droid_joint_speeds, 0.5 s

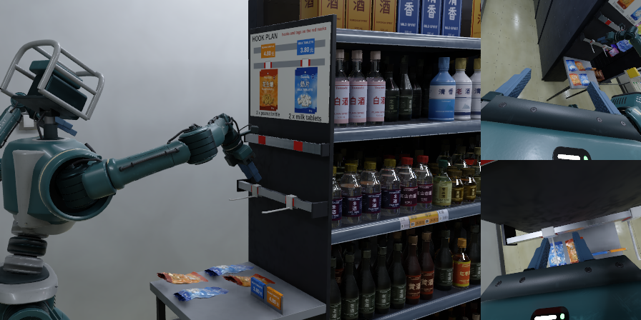R joints 109 24 -97 78 79 -74 -123, 634 -102 352, 57 1 -82, 0 -100 -1, 44. L joints 107 133 -53 112 -39 91 -11, 184 466 484, 76 -43 -49, -32 -90 29, 110. Torso joints 386. Base. Camera -232 -1504 649, 50 85 -15, 86 -50 0

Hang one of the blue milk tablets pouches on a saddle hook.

[-0.08, -0.19, -0.01, -0.17, -0.05, 0.04, 0.03, 0.60, 0.00, 0.00, 0.00, 0.00, 0.00, 0.00, 0.00, 0.00, 0.000, 0.000, 0.000, 0.000]
